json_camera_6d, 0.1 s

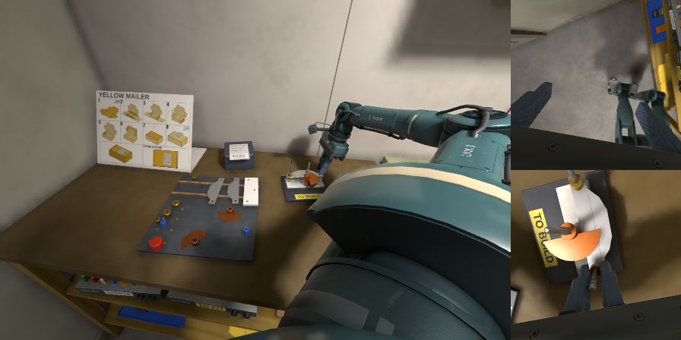R 237 -6 720, -21 79 57, -6 -60 80, 14. L -559 202 -36, 0 80 60, 67 -45 59, 110. Base. Head -48 37. Camera 499, 0 -80 -60
{"right": {"position": [0.237, -0.006, 0.720], "rotation": [-0.976, -0.135, -0.172, -0.059, -0.596, 0.801], "gripper": 0.014}, "left": {"position": [-0.559, 0.202, -0.036], "rotation": [-0.743, -0.402, 0.535, 0.669, -0.447, 0.594], "gripper": 0.110}, "base": [0.000, 0.000, 0.000], "head": [-0.838, 0.645]}

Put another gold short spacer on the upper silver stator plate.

{"right": {"position": [0.238, 0.001, 0.725], "rotation": [-0.976, -0.135, -0.172, -0.058, -0.597, 0.800], "gripper": 0.007}, "left": {"position": [-0.559, 0.202, -0.036], "rotation": [-0.743, -0.402, 0.535, 0.669, -0.447, 0.594], "gripper": 0.110}, "base": [0.000, 0.000, 0.000], "head": [-0.838, 0.645]}
